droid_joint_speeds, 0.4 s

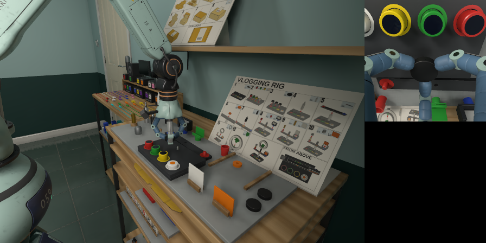R joints -11 28 112 -3 33 -65, 436 90 890, 1 0 -100, 20 98 0, 30, tips 0 -24 132, 19 11 131, -20 12 132. Torso joints 279. Base. Camera 281 -512 1195, 30 89 -35, 95 -32 1

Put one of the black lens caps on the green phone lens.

[-0.02, -0.15, 0.38, -0.02, -0.24, 0.00, 0.89, 0.000, 0.000, 0.000, 0.000, 0.000, 0.000, 0.000, 0.000, 0.000, 0.000, 0.000, 0.000, 0.000]
